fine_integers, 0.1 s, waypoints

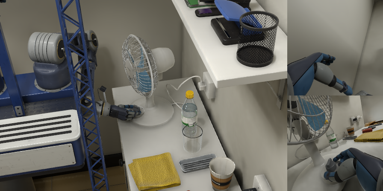R 201 -450 47, 42 -84 -35, -88 -47 5, 24, tips 13 14 104, 12 65 105, 5 37 62, -9 34 55. L 543 65 451, -19 -97 -15, -89 24 -40, 81, tips 13 10 103, 18 -89 104, 3 -89 105, -11 -90 102. Camera -1268 -312 1255, 79 -10 -61, -16 -98 -6
20102,-44982,4664,18756,-10853,12615,2446,1281,1383,10447,1225,6497,10505,503,3682,6191,-877,3417,5490,54343,6531,45112,8807,-16913,12848,8060,1260,1027,10332,1775,-8898,10428,332,-8946,10526,-1057,-9014,10208

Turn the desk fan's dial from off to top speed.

20095,-45009,4656,18904,-10715,12700,2424,1300,1400,10447,1214,6554,10505,471,3630,6236,-875,3417,5500,54349,6482,45128,8801,-16920,12856,8060,1259,1026,10333,1776,-8897,10428,332,-8946,10526,-1057,-9014,10208
